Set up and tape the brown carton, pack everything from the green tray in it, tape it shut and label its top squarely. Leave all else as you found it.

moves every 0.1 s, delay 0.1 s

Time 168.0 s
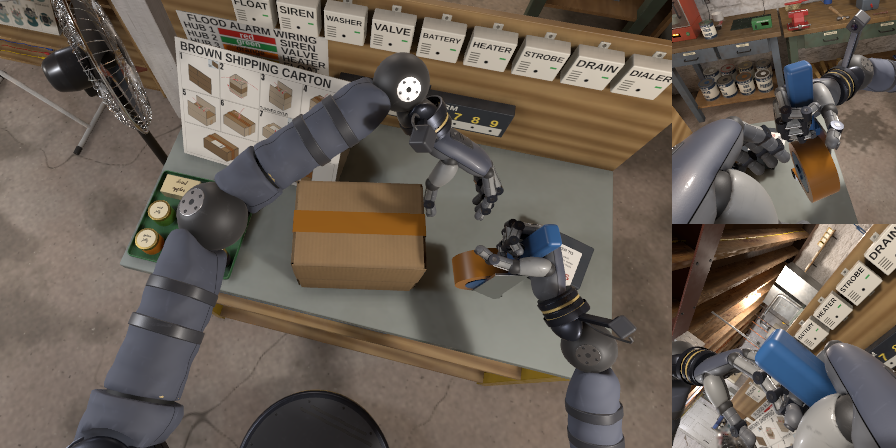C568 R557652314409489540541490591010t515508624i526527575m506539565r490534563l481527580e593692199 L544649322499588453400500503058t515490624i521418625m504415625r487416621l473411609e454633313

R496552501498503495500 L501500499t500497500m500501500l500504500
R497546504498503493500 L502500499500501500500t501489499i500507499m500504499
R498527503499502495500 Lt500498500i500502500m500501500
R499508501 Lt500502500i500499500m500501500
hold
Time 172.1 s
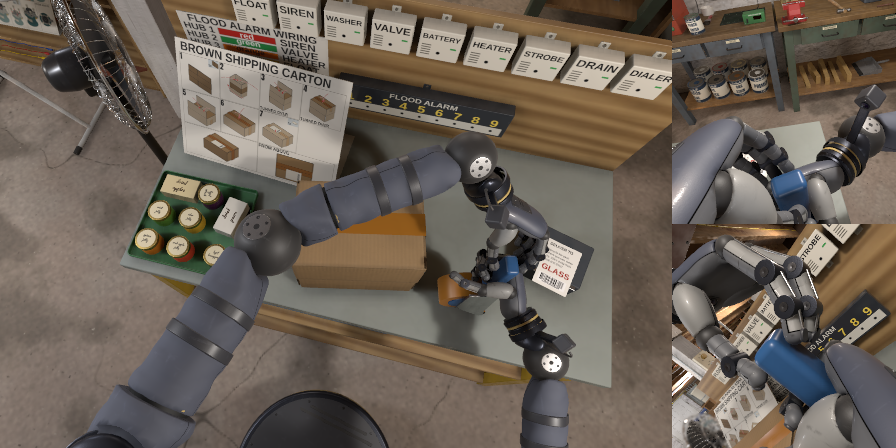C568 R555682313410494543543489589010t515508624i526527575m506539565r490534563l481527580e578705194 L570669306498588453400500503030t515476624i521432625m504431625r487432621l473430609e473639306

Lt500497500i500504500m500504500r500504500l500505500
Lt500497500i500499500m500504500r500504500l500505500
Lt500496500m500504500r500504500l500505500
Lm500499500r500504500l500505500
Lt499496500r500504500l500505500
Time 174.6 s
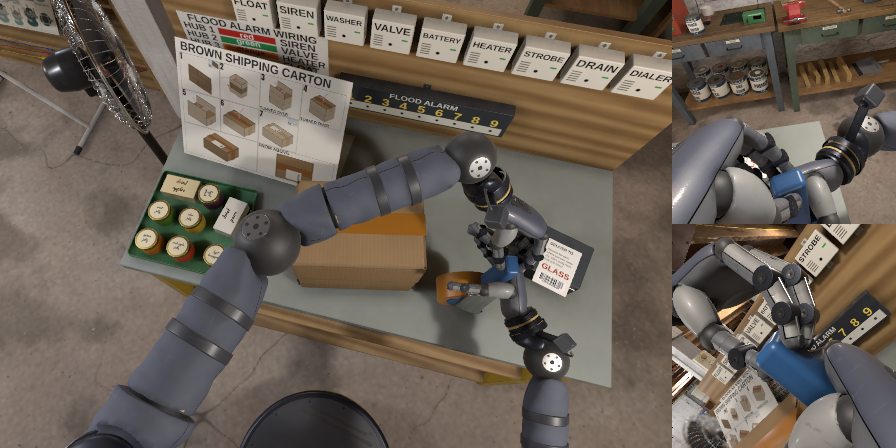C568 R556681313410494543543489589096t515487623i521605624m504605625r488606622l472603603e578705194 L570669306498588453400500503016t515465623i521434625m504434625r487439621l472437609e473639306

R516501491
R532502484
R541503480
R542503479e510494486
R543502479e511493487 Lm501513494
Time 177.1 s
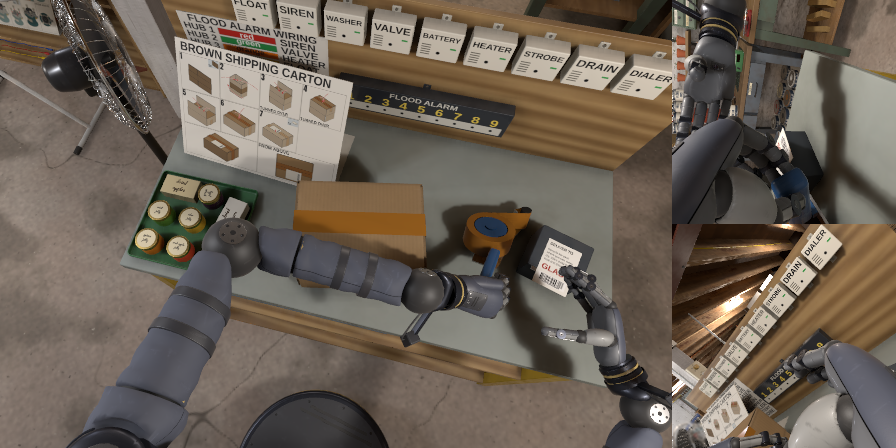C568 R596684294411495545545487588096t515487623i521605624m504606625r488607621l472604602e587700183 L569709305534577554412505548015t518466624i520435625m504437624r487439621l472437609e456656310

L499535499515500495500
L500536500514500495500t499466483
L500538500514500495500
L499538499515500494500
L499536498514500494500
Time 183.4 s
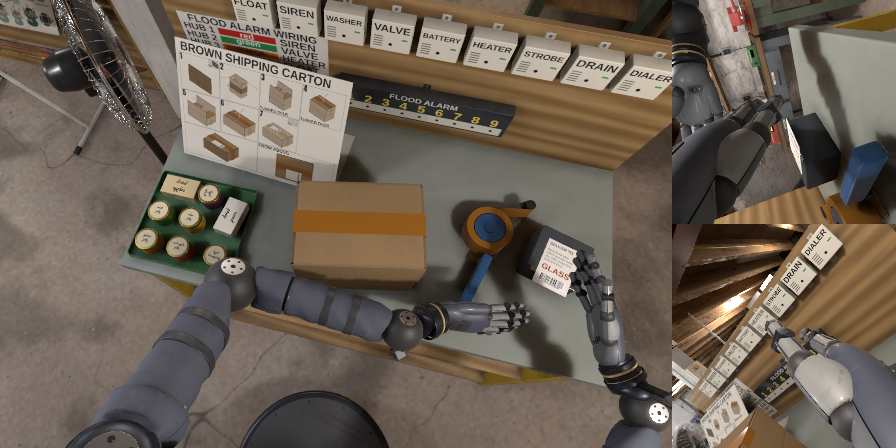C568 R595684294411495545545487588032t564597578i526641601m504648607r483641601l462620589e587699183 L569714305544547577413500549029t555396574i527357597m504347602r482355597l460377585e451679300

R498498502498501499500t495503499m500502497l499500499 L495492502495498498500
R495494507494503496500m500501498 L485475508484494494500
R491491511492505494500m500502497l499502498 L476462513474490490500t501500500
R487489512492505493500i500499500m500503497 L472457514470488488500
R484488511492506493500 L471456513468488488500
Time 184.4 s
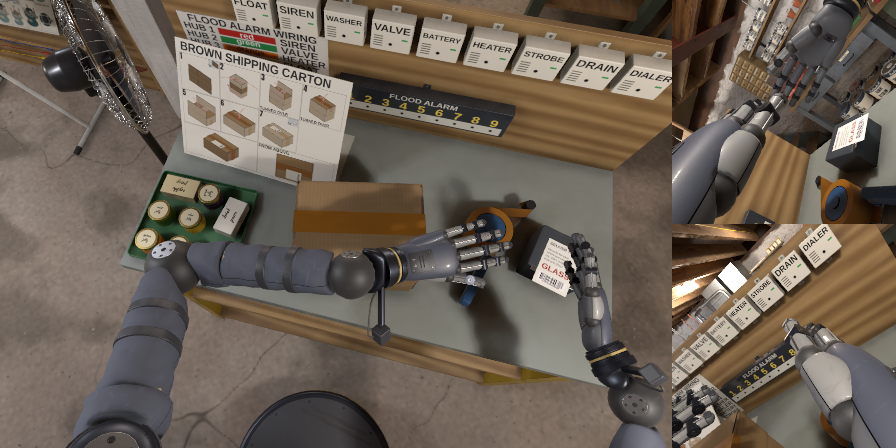C568 R585676302419518556556494583030t555604574i526643597m504654601r483645597l461620589e599687177 L547681313546583533414550494030t558397574i527357597m504347602r482355597l460377585e426672306

R486489501498503500500l500500499e513481497 L463449510465481487500
R488490501497503501500l500503497 L463448510465479487500t498499500
R488491501497503502500l499504495 L464449510466478486500t499499500e483490500
R488491500496503503500l499504495 L465452509468477485500t501500500
R487490500495503504500 L466455508469477485500
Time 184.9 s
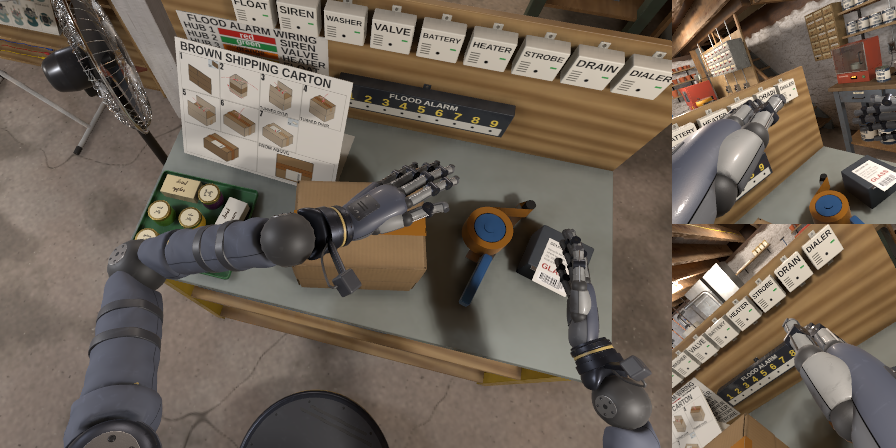C568 R578671303423521560561498579030t555604574i526643597m504653602r483645597l461620589e605679176 L527653317562578498442545432029t555396574i527357597m504347602r482355597l460377585e413669306

R487488500495503505500 L468458506470477484500t500500501
R487488500494503506500 L472463505471477483500t499500500
R487488499493504507500 L475469504472478482500
R486488498491504508500 L478475503474479482500t499500500
R486487498490503509500 L480480502475481482500
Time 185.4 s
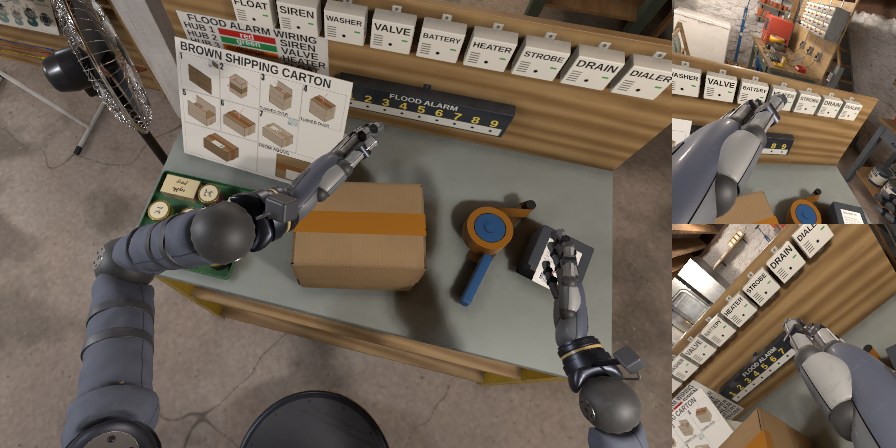C568 R571665303425520563566513574030t555604574i526643597m504653602r483645597l461620589e602683180 L511630320586550493488506401030t557397574i527357597m504347602r482355597l460377585e410667306

R486487497490503510500 L482484501476482482500
R486488497490503510500 L484488500478483482500
R490491497492502508500 L488492500483486486500t501500500
R495495499 L495496501491493493500t501500500
R499499500499500501500 Lt500499500
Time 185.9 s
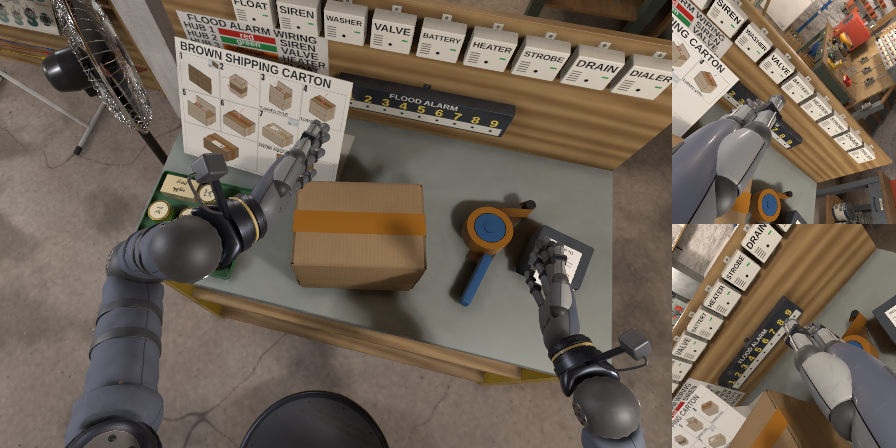C568 R564658301426518564566537566030t555604574i526643597m504653602r483645597l461620589e602684188 L501621321598519509515464408029t556396574i527357597m504347602r482355597l460377585e414669306

R500500500 L501500500
Lt501500500
Lt501500500 B500500498
B500500491
Lt498499500 B500500480
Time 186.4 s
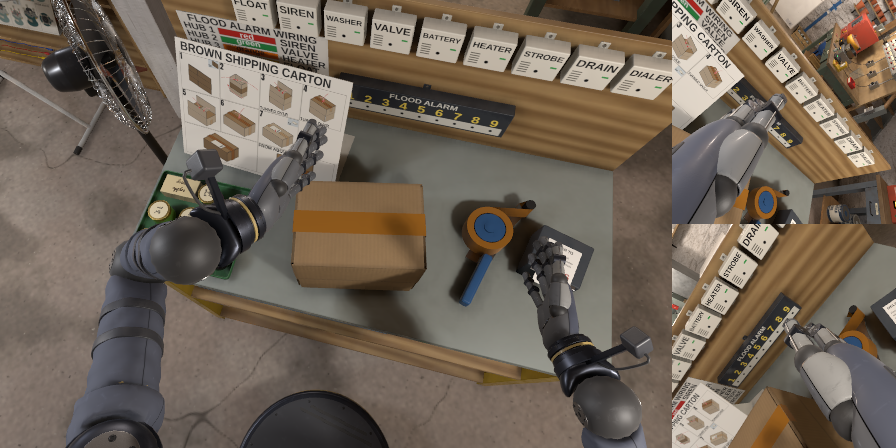C568 R563658301425518564565538565030t555604574i526643597m504653602r483645597l461620588e602684189 L501620321598518509516462409030t557397574i527357597m504347602r482355597l460377585e415669306

B500500469
R502500499 L502500499 B500500460
R502500498 L502500499 B500500451
Lt501501500 B500500443
B500500436
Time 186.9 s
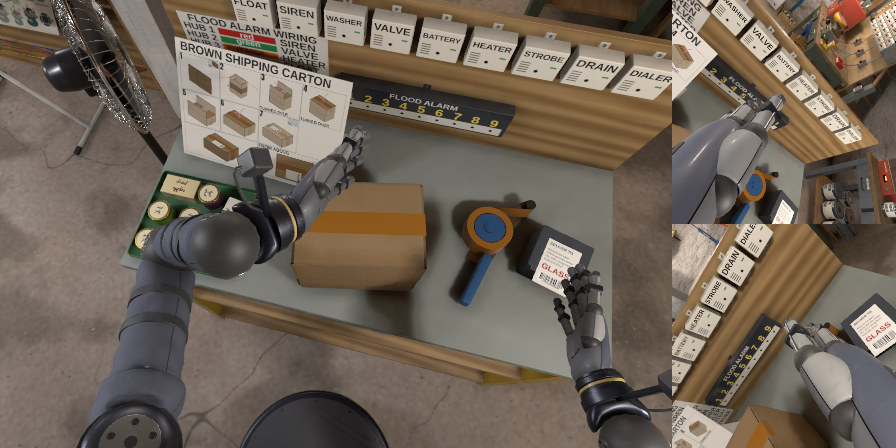C568 R576658290434518573573538557030t555604574i526643597m504653602r483645597l461621588e600684173 L517621317598518497504462408029t555396574i527357597m504347602r482355597l460377585e430669313

L501500499t500501500 B500500430
R501500499 Lt499500500 B500500426
Lt499499500 B500500423
B500500421
B500500421
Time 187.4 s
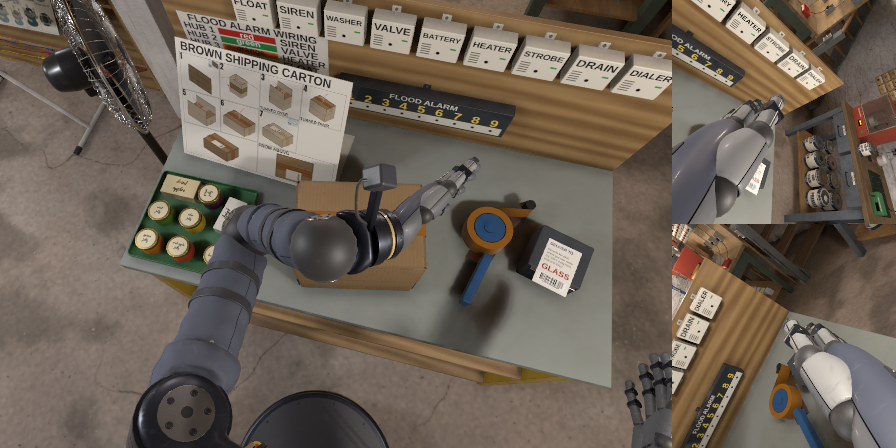C568 R599658259456518588585538535030t555604574i526643597m504653602r483645597l460621588e591684140 L549621302594518471479462410029t555396574i527357597m504347602r482355597l460377585e464669321

B500500422
Lt501500500 B500500425
B500500430
B500500436
R499500501 Lt497499500 B500500442
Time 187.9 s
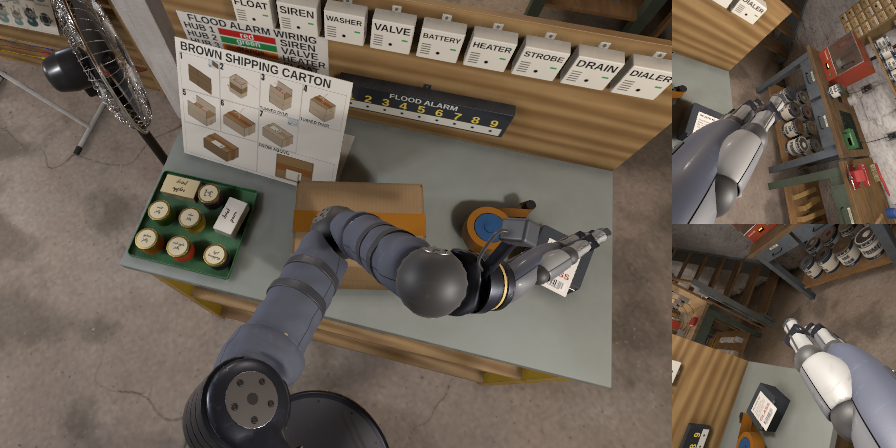C568 R613658222483518597592538509030t555604574i526643597m504653602r483645597l460621588e571684110 L577621276582518445454462420029t557396574i527357597m504347602r482355597l460377585e501669320

B500500450
L499499501 B500500460
Lt502501500 B500500470
R499499502 L499500502t502501500 B500500480
B500500490
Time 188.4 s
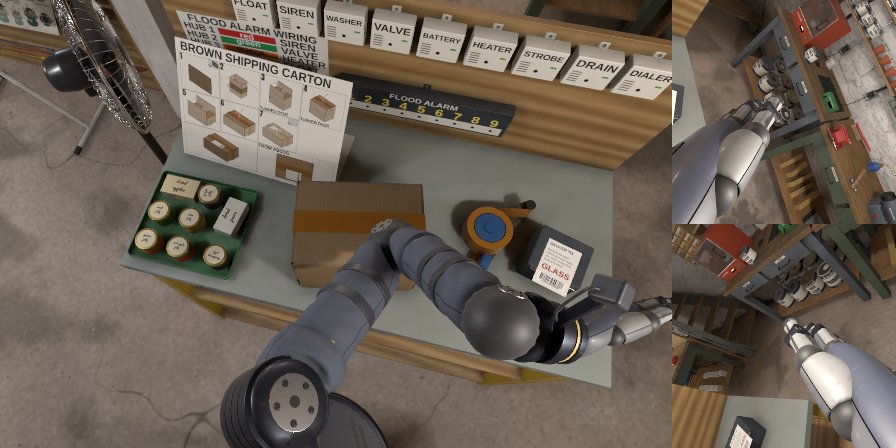C568 R616658197500518598592538493030t555604574i526643597m504653602r483645597l460621588e555684095 L590620258571518432441462429029t554395574i527357597m504347602r482355597l460377585e523669314

R500500502 L499500502 B506500498
B517500500
Rl500499500 B525500501
B522500501
hold
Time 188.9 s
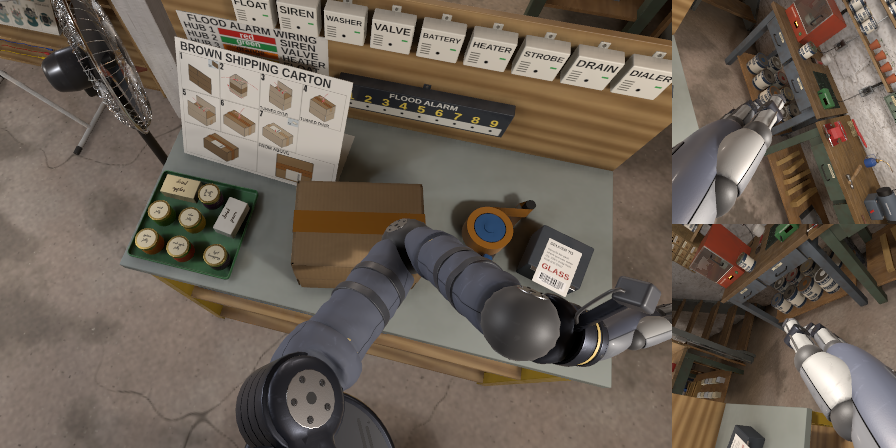C568 R621658197502518598592538491030t555604574i526643597m504653602r483645597l460621588e559684096 L596620257570518431440462430029t556396574i527357597m504347602r482355597l460377585e531669314

Rl499504495 B502500505
B500500513
B499500522
R500500502 L500501502 B499500531
B500500539
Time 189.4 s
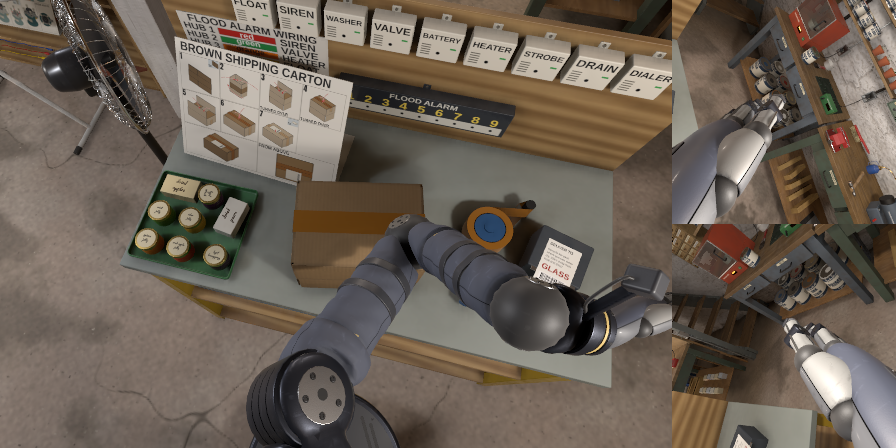C568 R623657202498517598592538495030t555604574i526643597m504653602r483645597l460620588e565684099 L596620262572518433442462428029t556396574i527357597m504347602r482355597l460377585e529669317

L504502503 B501500547
R499499501 B500500553
B500500560
B500500565
L500500501500499500500 B500500570
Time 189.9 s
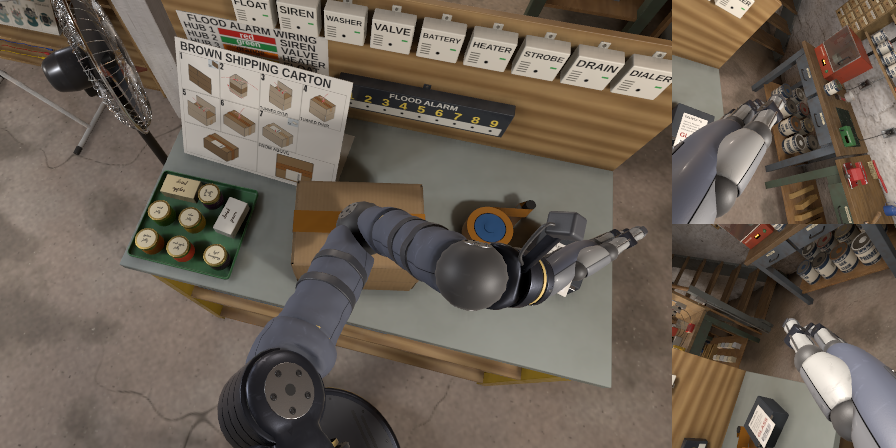C568 R620658228480518596592538512030t555604574i526643597m504653602r483645597l460621588e582684116 L583620282583518447457462418029t556396574i527357597m504347602r482355597l460377585e505669323

B500500574
R500500501 L500500500 B500500578
B500500580
B500500581
B500500582
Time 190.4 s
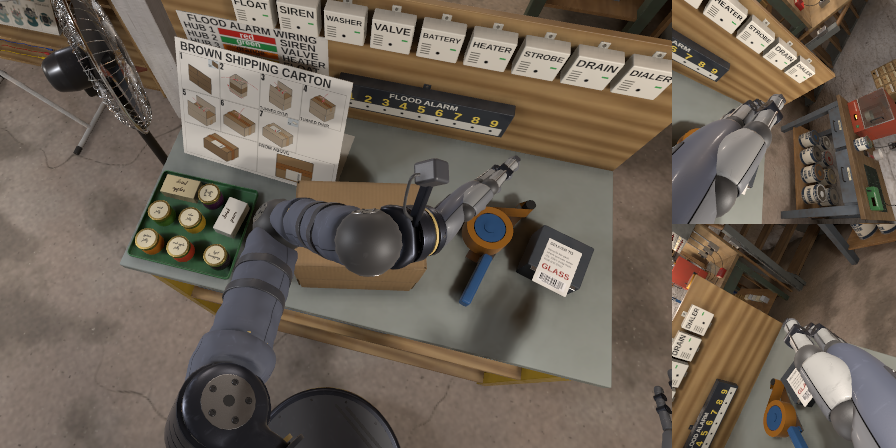C568 R605658265454518587585538537030t555604574i526643597m504653602r483645597l460621588e600684147 L555621306595518474482462409029t556396574i527357597m504347602r482355597l460377585e469669323

B500500582
B500500580
B500500577
B500500574
B500500570
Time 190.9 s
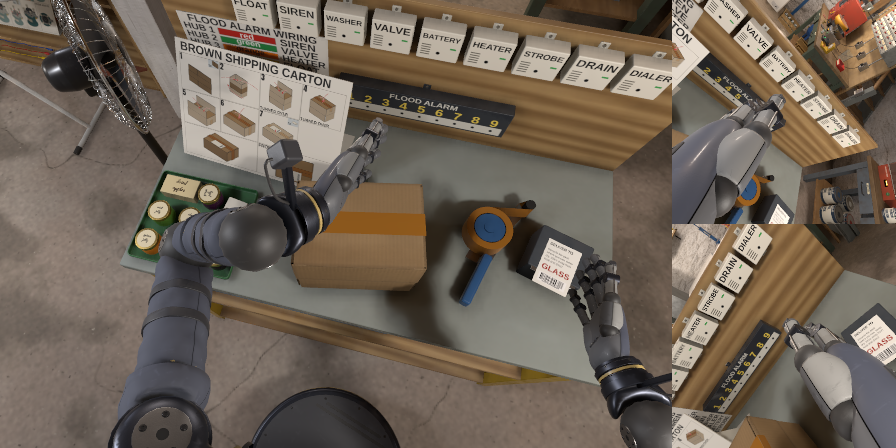C568 R578658298430518569569538561030t555604574i526643597m504653602r483645597l460621588e610684184 L518621322598518504510462408029t556396574i527357597m504347602r482355597l460377585e431669312

B500500565
R501500499 B500500559
Rl500499500 B500500552
L501500499 B500500545
B500500537
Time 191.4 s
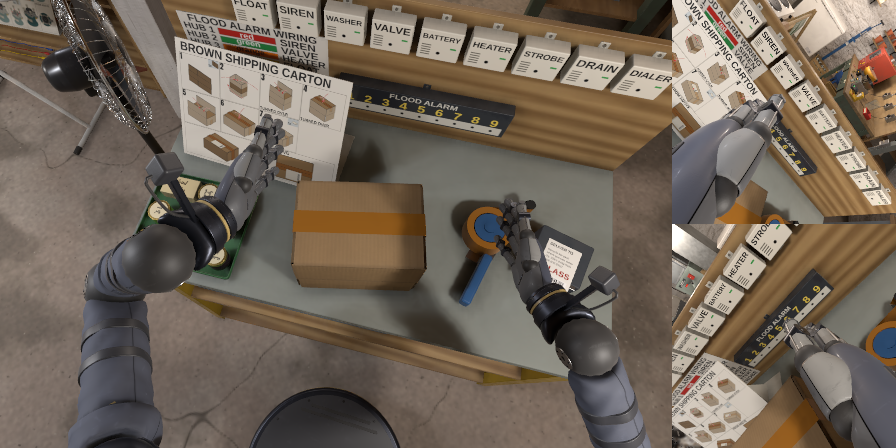C568 R551658317415518550553538576030t555604574i526643597m504653602r483645597l460621588e609684213 L486621326595518527532462413029t556396574i527357597m504347602r482355597l460377585e404669296

Rl499504495 B500500529
L502499500 B500500521
R502500499 B500500513
L502500500500501500500
hold
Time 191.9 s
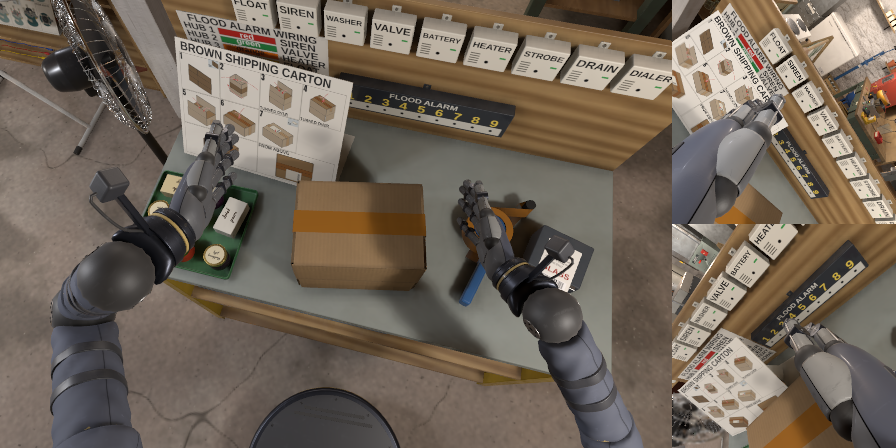C568 R539658323411518541545538581030t555604574i526643597m504653602r483645597l460620588e607684225 L473620325591518536541462417029t556396574i527357597m504347602r482355597l460377585e395668287

hold
hold
R500500500
hold
hold
R499512498498503492500l500502497 L503522507497494507500
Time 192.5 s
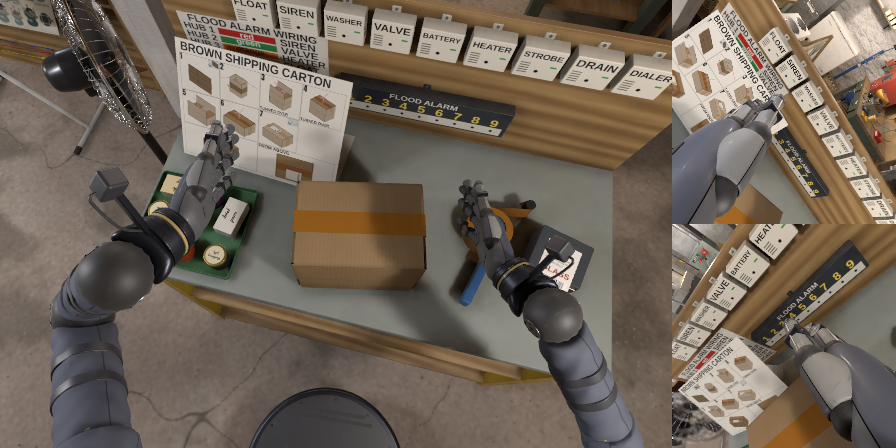C568 R539658323411518541545538581030t555604574i526643597m504653602r483645597l460621588e607684225 L474621325592518536540462417029t556396574i527357597m504347602r482355597l460377585e395669287

R497524497497506484500 L506544514494488513500
R496531495498506482500 L505555516494485512500
R496534495499505484500 L503560515496485509500
R495538494501504489500 L502565511498489504500e493528478
R494539495503502494500 L502568506500494499500e484532466
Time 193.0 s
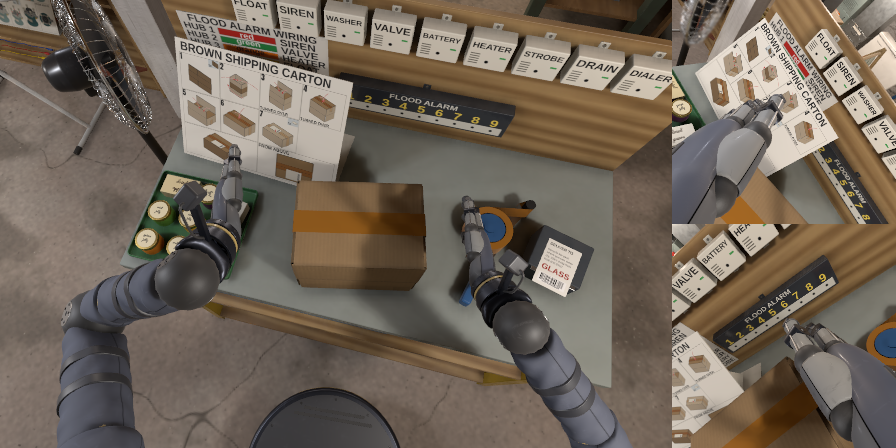C568 R538674321423541548561527575030t555604574i526643597m504653602r483645597l461620588e605686225 L476647333577536552563465431029t556396574i527357597m504347602r482355597l460377585e397674285

R494539497503500500500 L503569500502500496500e478533456
R496538500503498506500 L504568495504506494500e474529449
R497535503502496511500 L506565490504510493500e471520448
R499531505500495514500 L507562487504512492500e474512451
R501526506499495516500 L506557485504514492500
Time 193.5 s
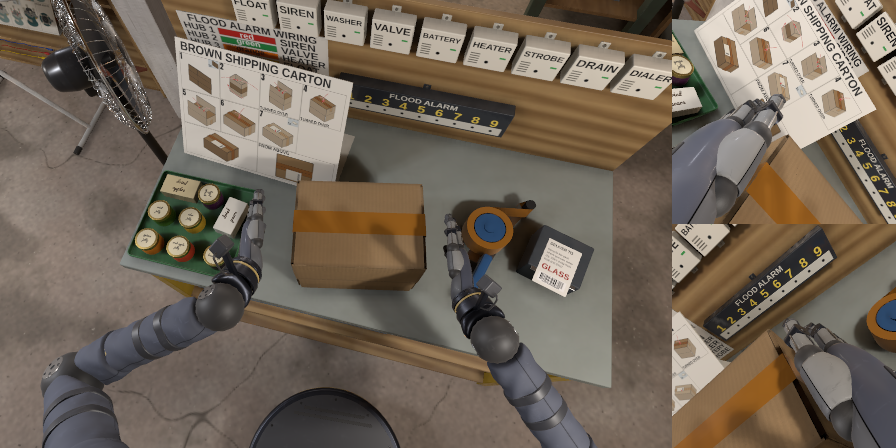C568 R535694321418532547556528578030t555604574i526643597m504653602r483645597l461620588e602694214 L478684331584526547554463425029t556396574i527357597m504347602r482355597l460377585e385690262

R503522505498496515500 L505550484503514493500
R503512503499498509500 L503530489501508496500e495507477
hold
L500500500
L499499501500500500500
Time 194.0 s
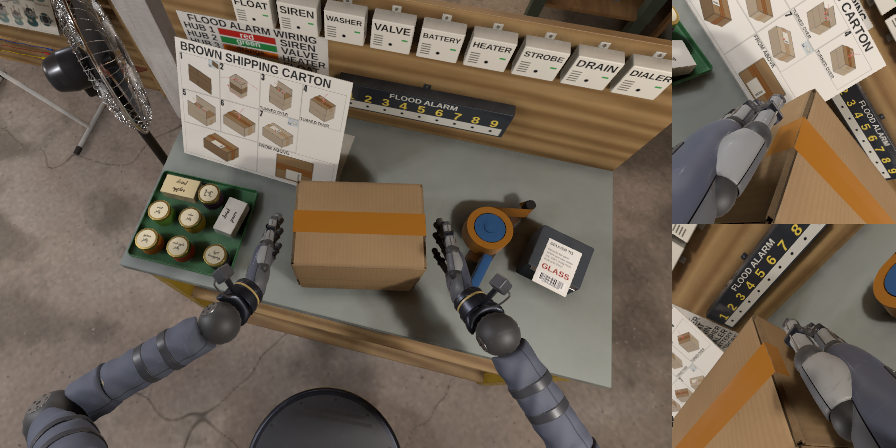C568 R536701323411518543546538580030t555604574i526643597m504653602r483645597l461621588e603692211 L481701325592518534539462416029t556396574i527357597m504347602r482355597l460377585e379693246

hold
hold
R500500500
hold
R503496505496500502500 L502495496507501503500
R508488513491502506500 L504486488518502508500
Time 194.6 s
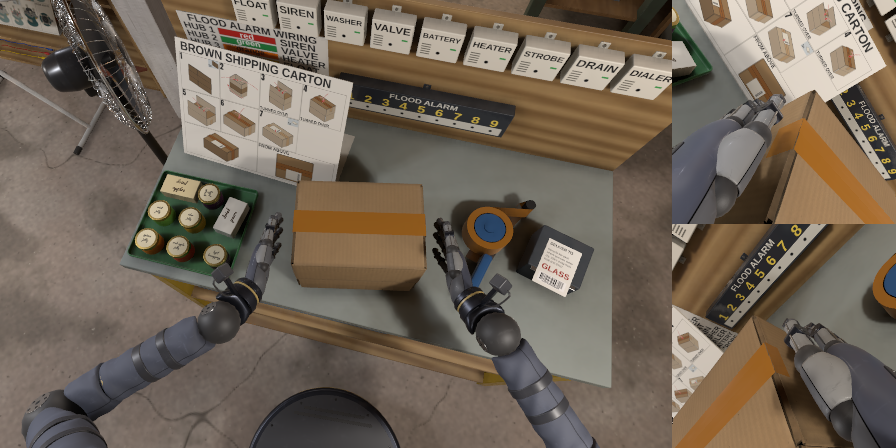C568 R536701323411518543546538580030t555604574i526643597m504653602r483645597l461621588e603693211 L481701325592518534539462416029t556396574i527357597m504347602r482355597l460377585e379693246

R512481518487503509500 L506480481526502512500
R514479519486502510500e509482524 L507479479529501514500
R515479518486501511500e509482522 L507481479530499516500
R517480517488501513500e506486518 L508484479529496519500e513515480
R519481514491501514500 L511488479528493523500e516516484
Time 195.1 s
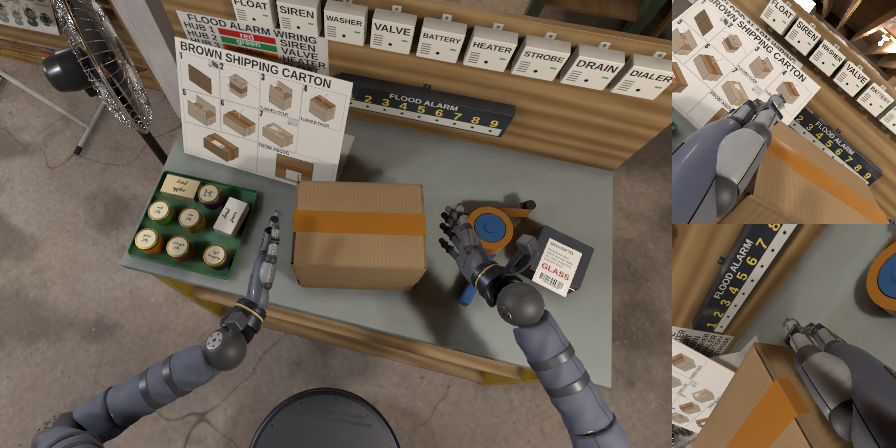C568 R542691332410513542540562567030t555604574i526643597m504653602r483645597l461621588e607685222 L483691316588522542540512409029t556396574i527357597m504347602r482355597l460377585e382699236

R522482510494501515500 L514493479526491527500e520516488
R525485505498500515500 L517499480523490530500
R527488500503500515500 L520505482520489533500
R526492496506500513500 L523511484517489536500
R525495494509500511500 L526516486514490538500
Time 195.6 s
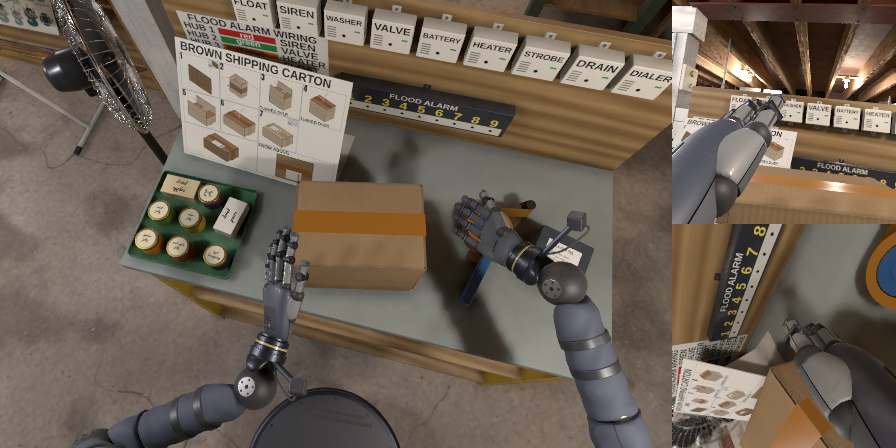C568 R554682336410490542521576562030t555604574i526643597m504653602r483645597l461621588e609683222 L490690307562538568529570435029t556396574i527357597m504347602r482355597l460377585e394707230

R524497492512500508500 L529520488511493539500e532513504
R523500490513501506500 L531523489508496540500e532511507
R521501489514501503500 L532525490505499539500e531509507
R519502488516500501500 L534526491503502538500e530507508
R518502487517500499500l500499500 L534525490501507537500e527504511
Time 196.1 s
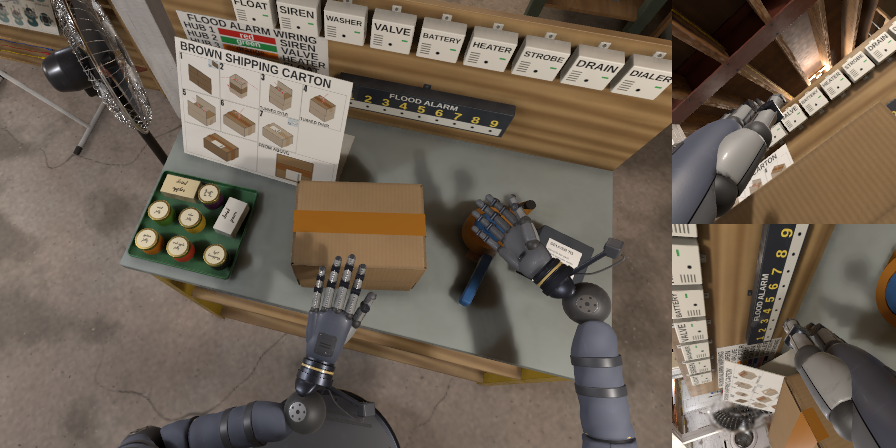C568 R567679331413470538512563577030t555604574i526643597m504653602r483645597l461621588e604692214 L504701300519553583476584452029t556396574i527357597m504347602r482355597l460377585e412715231

R516502487517501497500 L534524490500511536500e523502515
R513502487517501494500 L533521489500515534500e518499520
R510503486517500491500l499504495 L533518488500519532500e515497525
R507503486518500488500 L532515487500523529500e511494531
R505504487518500487500 L530511486500527526500e507490538
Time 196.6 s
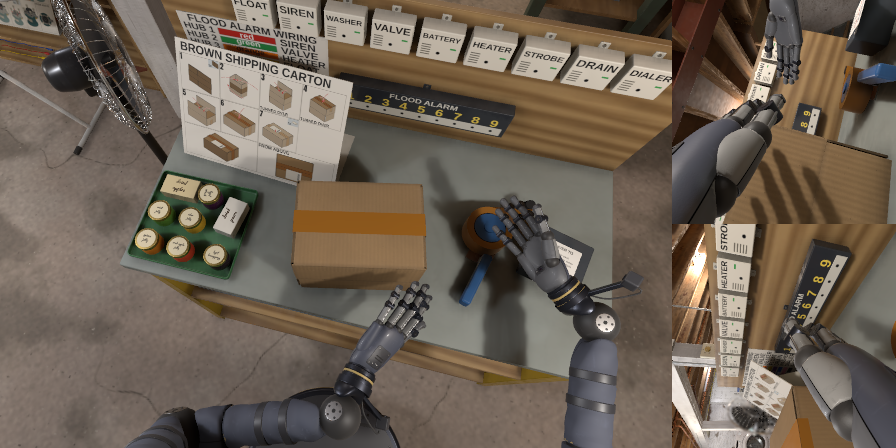C568 R576681323410467528516534593030t555604574i526643597m504653602r483645597l461619590e594701210 L522714295500556583420550466029t556396574i527357597m504347602r482355597l460377585e424715240

R502503488517500485500 L527507485500529523500e505485543
R500502489516499484500 L524503485501529520500e504480546
R499502490515499484500 L521500485502529517500e504476548
R498503490514499485500 L519498485502529515500
R498503492510499488500 L513498488501523511500
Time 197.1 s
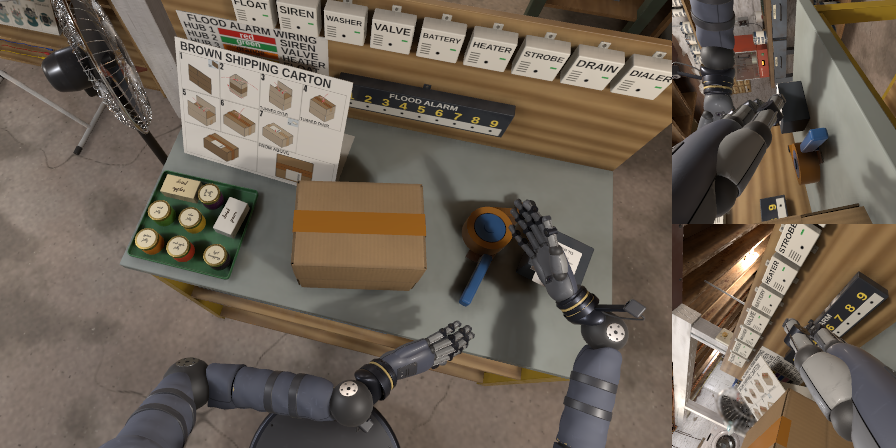C568 R577683316403486520520498598030t555604574i526643597m504653602r483645597l461621588e590704210 L538717286518556581402510516029t556396574i527357597m504347602r482355597l460377585e428707263

R499501496505499494500
L500499499499503500500
hold
hold
L500500500t503502501i499501502m500500501
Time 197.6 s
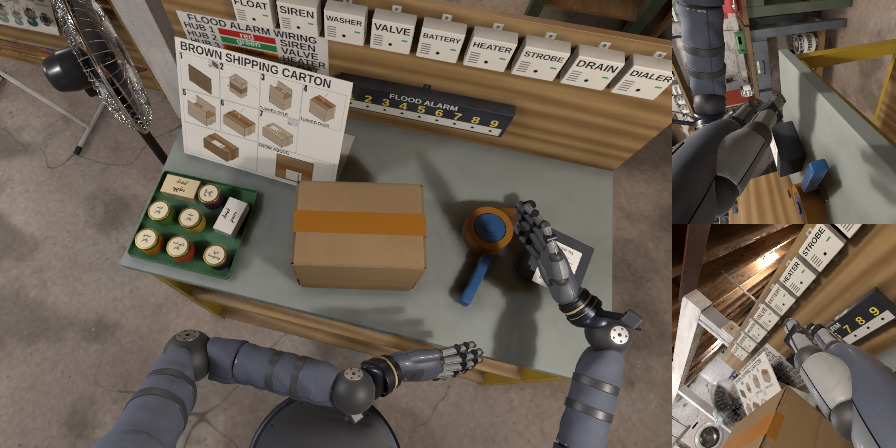C568 R576684314402495518518487597030t555604574i526643597m504653602r483645597l461621588e589704210 L542717283530557577407500536029t556396574i527357597m504347602r482355597l460377585e429701272

Lt518519512i498509511m500506507r500502503
Lt521548530i496520518m500519515r502511511l502503504
Lt500576544i496528522m500534520r503521517l506509510
Lt457590539i496526516m500536515r504529518l510515514
Lt445572522i498517509m500525509r503519511l509515512
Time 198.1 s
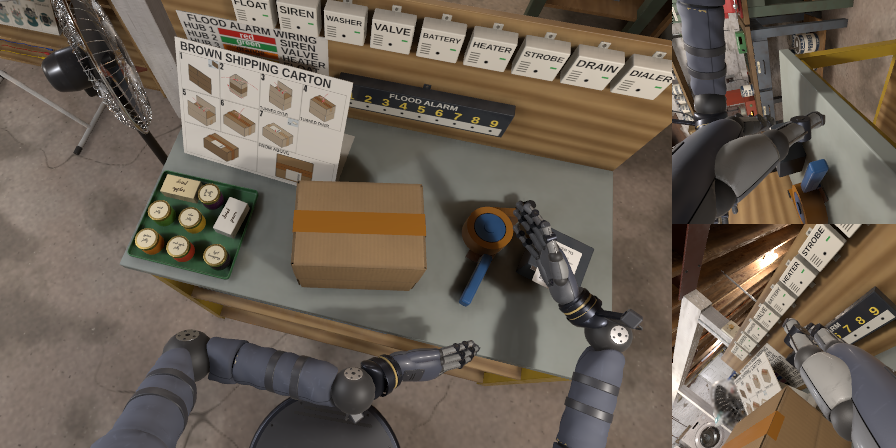C568 R576684314402495518518487597030t555604574i526643597m504653602r483645597l461621588e589704210 L542717283530557577407500536052t576439602i523377616m504366617r484366608l462380589e429701272

Lt458542504m500514503r502516507
Lt482519497r501510504l503505503
Lt490507498
Rt503499501i500499502l500499500 Lt493503499l501500501
Rt518483511i499493508m500494506r500498502
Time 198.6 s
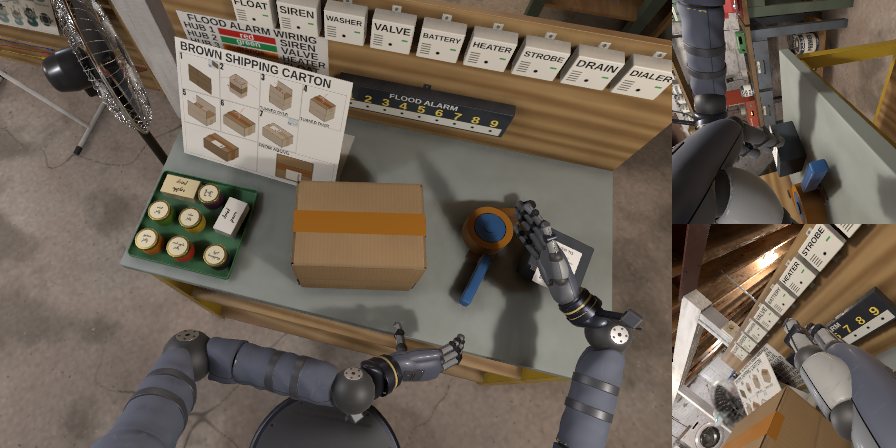C568 R576684314402495518518487597030t555604574i526643597m504653602r483645597l461621588e589704210 L542717283530557577407500536096t520511623i521396625m505393625r487392621l471396602e429701272

Rt521454529i497479519m500483514r501490510l501499501
Rt501425544i495469523m500467520r503478517l505495505
Rt459410540i496471518m500463516r504475518l509490509
Rt445428523i498481510m499476509r504473514l509488509
Rt457457505i499493503m499486503
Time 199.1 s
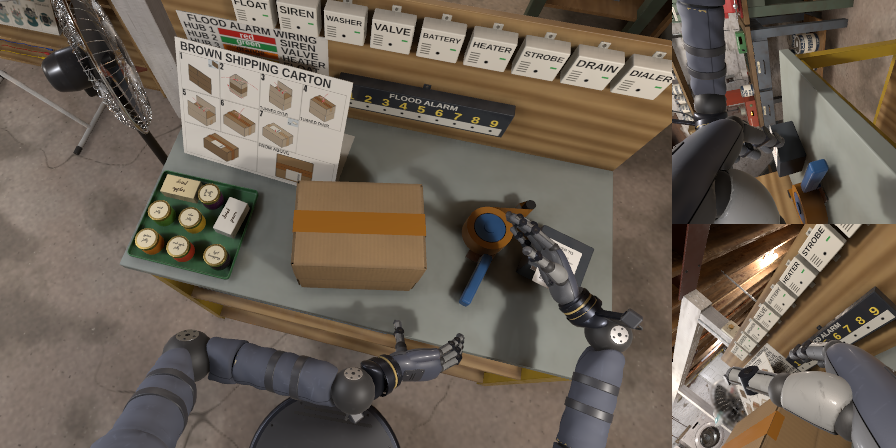C568 R576684314402495518518487597070t564533619i522614621m504621622r485625614l466613596e589704210 L542717283530557577407500536096t515512623i521396625m505393625r487393622l472395602e429701272

Rt477481497i500498501m500493501l502497502
Rt489492497r500497501
Rt495496499 B500500495
Rt495498499 B500500481
Rt498499500l500502499 B500500463
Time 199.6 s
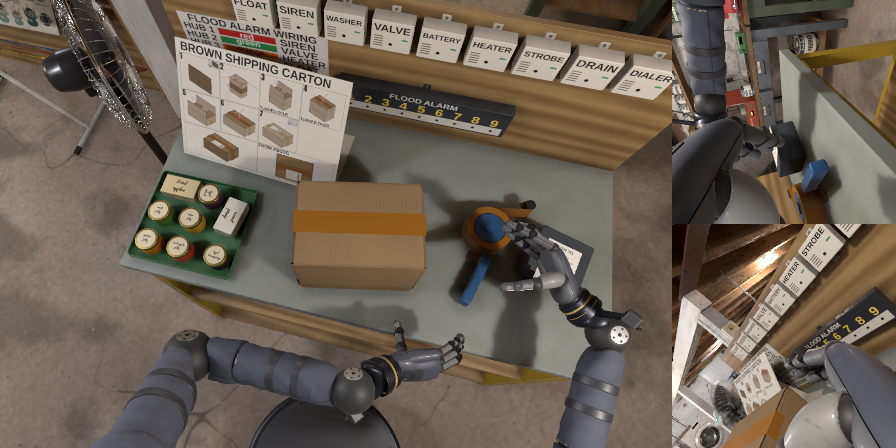C568 R577684314402495518519487597096t516489623i521606624m504606625r488607621l472602603e589704209 L542717283530557576407500536096t515513623i521396625m505393625r487393622l472395602e429701272

R502500499t499500500 B500500450
Rt501500500 L502500498 B500500448
B500500456
B500500472
hold
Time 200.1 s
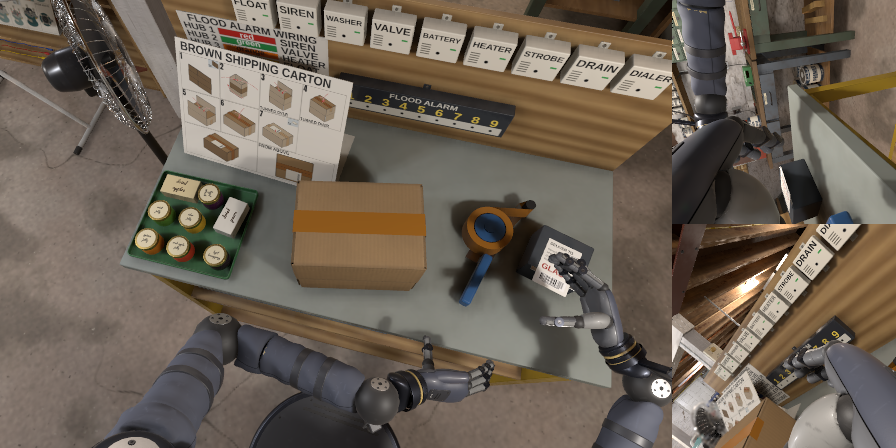C568 R596684297406495534534487593096t515488623i521606624m504606625r488607621l472604602e590704192 L556717272542557571414500551096t515513623i521396625m505393625r487393622l472395602e443701280

R497500502 L498500502
hold
hold
hold
hold
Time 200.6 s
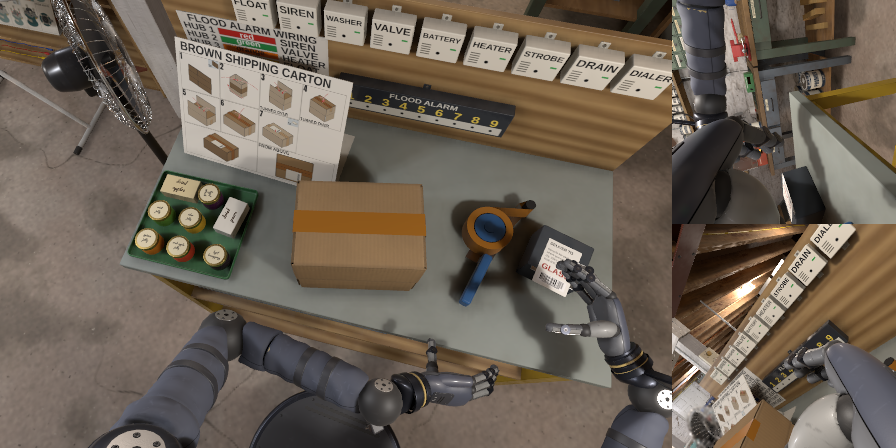C568 R597684296407495536536487592096t515488623i521606624m504606625r488607621l472604602e590704190 L557717271543557570415500553096t515513623i521396625m505393625r487393622l472395602e444701281

hold
hold
hold
hold
hold
hold
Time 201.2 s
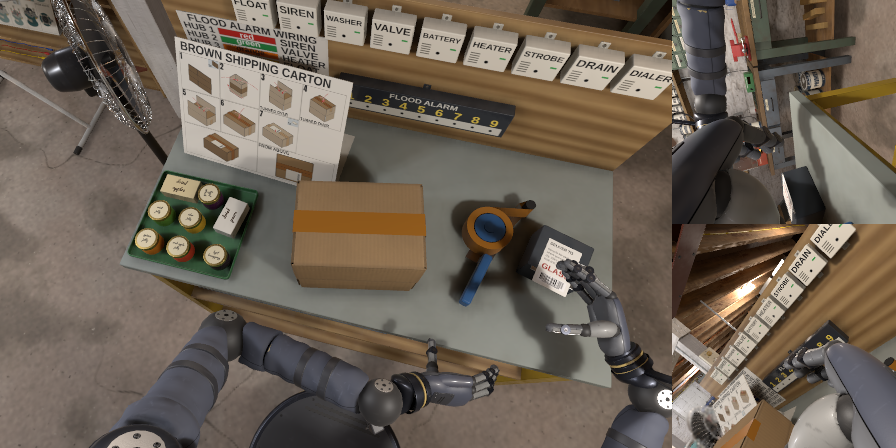C568 R597684296407495536536487592096t515488623i521606624m504606625r488607621l472604602e590704191 L557717271543557570415500552096t515513623i521396625m505393625r487393622l472395602e444701281

hold
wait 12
Rt500506501i500495501m500497500r500497500l500498501 L505498522498498505500t500497501i500502501m499503500r500502500l500502501
Rt500516501i500485501m500489500r500489500l500492504 L511496545497496510500t500489502i500511501m499511500r500511500l500508504
Rt500516501i500485501m500487500r500488500 L516497555499498509500t500489501i500512500m500512500r500512500l500508504
Rt500514500i500488500m500488500r500488500 L519500554500502504500t500488501i500511500m500512500r500511500
